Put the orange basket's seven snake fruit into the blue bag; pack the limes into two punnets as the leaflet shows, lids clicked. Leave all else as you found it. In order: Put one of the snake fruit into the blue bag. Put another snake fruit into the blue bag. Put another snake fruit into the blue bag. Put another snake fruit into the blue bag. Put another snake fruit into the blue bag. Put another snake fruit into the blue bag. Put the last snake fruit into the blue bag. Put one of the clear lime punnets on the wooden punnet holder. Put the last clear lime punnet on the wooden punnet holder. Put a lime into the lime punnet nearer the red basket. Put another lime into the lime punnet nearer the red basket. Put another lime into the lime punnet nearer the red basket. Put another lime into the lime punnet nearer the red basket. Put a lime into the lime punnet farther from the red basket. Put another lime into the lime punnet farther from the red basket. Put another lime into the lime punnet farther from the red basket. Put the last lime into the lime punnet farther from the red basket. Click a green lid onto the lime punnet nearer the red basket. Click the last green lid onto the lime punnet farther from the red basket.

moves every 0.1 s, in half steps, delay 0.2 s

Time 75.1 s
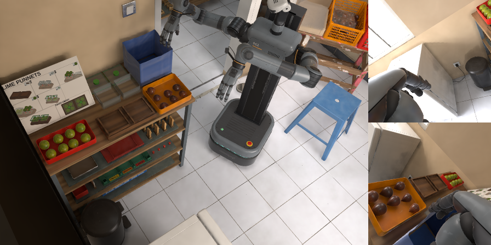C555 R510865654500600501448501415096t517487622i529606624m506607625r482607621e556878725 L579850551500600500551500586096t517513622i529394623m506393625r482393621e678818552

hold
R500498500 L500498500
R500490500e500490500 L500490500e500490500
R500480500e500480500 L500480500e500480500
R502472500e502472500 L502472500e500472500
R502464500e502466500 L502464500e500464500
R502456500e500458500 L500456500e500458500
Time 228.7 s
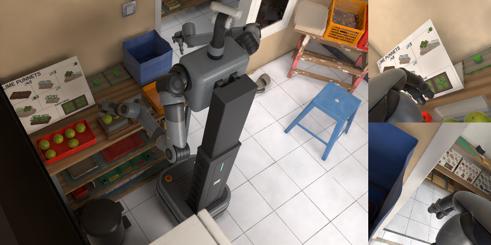C555 R521894670503600492467509594096t517487622i529604624m506607625r487540567e616825633 L425894536476596514586527457059t517491624i527415625m506415625r487460566e516842453

L422518434498474494500
L422520434496474492500e458508507
L422524432496472492500e454510509
L422528434496472494500e456512515
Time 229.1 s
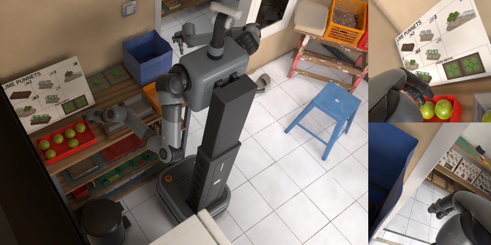C555 R521894670503600492467509594096t517487622i529604624m506607625r487540567e616825633 L408897521480598508594522475059t517491624i527415625m506415625r487460566e508844455

L426528438496474494500
L433526442498476494500
L449520455498482496500
L465514471498488498500
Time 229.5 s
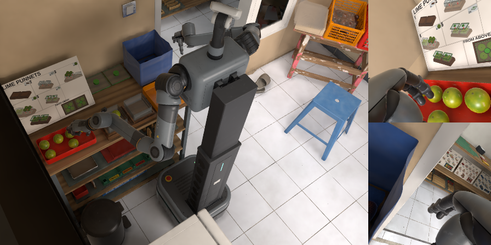C555 R521894670503600492467509594096t517487622i529604624m506607625r487540567e616825633 L392903506484599502599516494059t517491624i527415625m506415625r487460566e498847458

L484506484498494498500
hold
hold
L500500502
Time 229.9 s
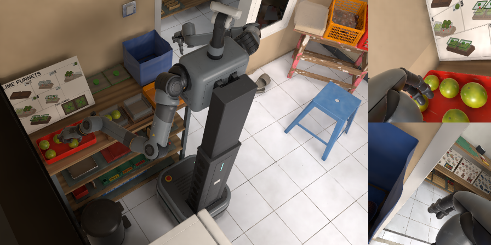C555 R521894670503600492467509594096t517487622i529604624m506607625r487540567e616825633 L385905500487599500599513502059t517491624i527415625m506415625r487460566e495847460

hold
hold
hold
L500502502
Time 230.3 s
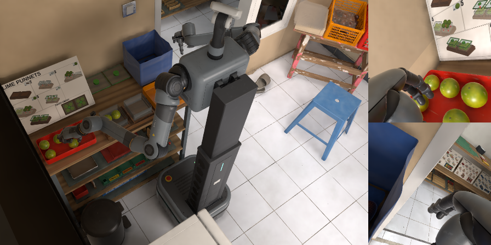C555 R521894670503600492467509594096t517487622i529604624m506607625r487540567e616825633 L385905501487599500599513502059t517491624i527415625m506415625r487460566e495847460

L498516512
L495532520
L494548518
L494556512
L498550506
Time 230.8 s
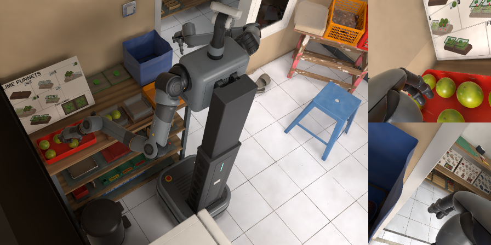C555 R521894670503600492467509594096t517487622i529604624m506607625r487540567e616825633 L385910504487599500599513502059t517491624i527415625m506415625r487460566e494850464

L500538502e498510514
L502520500e498504506
Le500502502
L500500500
